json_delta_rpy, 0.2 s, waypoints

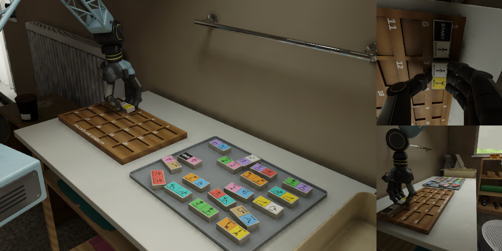R 846 298 811, 11 -9 -99, 96 -26 13, 31, tips 0 -28 176, 30 26 178, 0 26 178, -30 26 178. Camera -145 -607 1365, 76 47 -44, 53 -85 1

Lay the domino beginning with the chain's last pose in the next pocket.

{"arm": {"position": {"x": 2.6, "y": -1.8, "z": -3.3}, "rotation": {"roll": 3.8, "pitch": 3.3, "yaw": 0.1}, "grip": 0.10, "thumb": {"thumb_x": 0.0, "thumb_y": 13.0, "thumb_z": -4.0}, "index": {"index_x": 0.0, "index_y": -8.0, "index_z": -2.0}, "middle": {"middle_x": 0.0, "middle_y": -8.0, "middle_z": -2.7}, "ring": {"ring_x": 0.0, "ring_y": -8.0, "ring_z": -2.0}}}
